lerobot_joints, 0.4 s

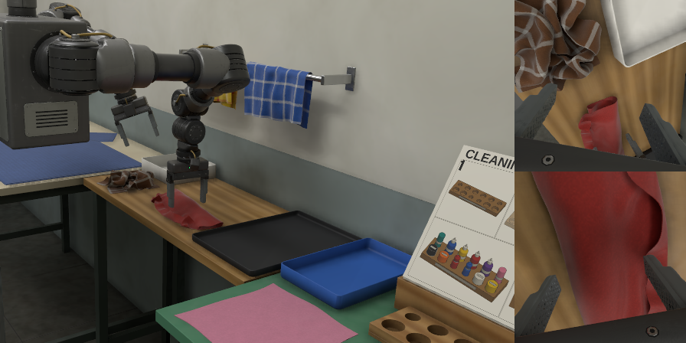R joints 90 4 -120 95 -60 -2 97, 473 -54 34, 0 0 -100, -99 11 0, 90. L joints 104 47 -116 127 -53 -13 43, 475 230 161, 25 -26 -93, 80 -48 35, 90. Torso joints 745. Base. Camera -409 -1453 598, 61 75 -27, 78 -62 5
{"right_j1.pos": 90.1, "right_j2.pos": 3.6, "right_j3.pos": -119.7, "right_j4.pos": 94.6, "right_j5.pos": -60.2, "right_j6.pos": -2.4, "right_j7.pos": 96.5, "right_grip.pos": 82, "left_j1.pos": 103.9, "left_j2.pos": 47.1, "left_j3.pos": -116.4, "left_j4.pos": 126.8, "left_j5.pos": -52.8, "left_j6.pos": -12.6, "left_j7.pos": 42.8, "left_grip.pos": 82, "t1.pos": 745.1, "forward.pos": 0.0, "left.pos": 0.0, "turn_left.pos": 0.0}

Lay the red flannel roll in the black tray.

{"right_j1.pos": 88.8, "right_j2.pos": 3.1, "right_j3.pos": -120.2, "right_j4.pos": 92.5, "right_j5.pos": -60.0, "right_j6.pos": -2.1, "right_j7.pos": 95.8, "right_grip.pos": 82, "left_j1.pos": 103.9, "left_j2.pos": 47.1, "left_j3.pos": -116.4, "left_j4.pos": 126.8, "left_j5.pos": -52.7, "left_j6.pos": -12.6, "left_j7.pos": 42.8, "left_grip.pos": 82, "t1.pos": 745.1, "forward.pos": 0.2, "left.pos": 0.0, "turn_left.pos": 0.0}
